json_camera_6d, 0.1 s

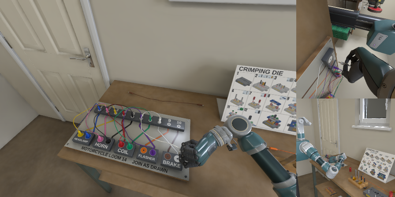R 115 204 488, -81 14 56, -35 65 -67, 0, tips 18 39 106, 19 59 108, 6 45 63, -10 43 56, -22 42 51. Base. Camera 1430, 0 -72 -69
{"arm": {"position": [0.115, 0.204, 0.488], "rotation": [0.462, 0.746, 0.480, -0.354, 0.651, -0.672], "gripper": 0.000, "thumb": [0.018, 0.039, 0.106], "index": [0.019, 0.059, 0.108], "middle": [0.006, 0.045, 0.063], "ring": [-0.010, 0.043, 0.056], "little": [-0.022, 0.042, 0.051]}, "base": [0.000, 0.000, 0.000]}

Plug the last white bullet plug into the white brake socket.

{"arm": {"position": [0.115, 0.208, 0.492], "rotation": [0.464, 0.746, 0.477, -0.354, 0.650, -0.672], "gripper": 0.000, "thumb": [0.018, 0.043, 0.104], "index": [0.019, 0.055, 0.105], "middle": [0.006, 0.045, 0.063], "ring": [-0.010, 0.044, 0.055], "little": [-0.021, 0.041, 0.051]}, "base": [0.000, 0.000, 0.000]}
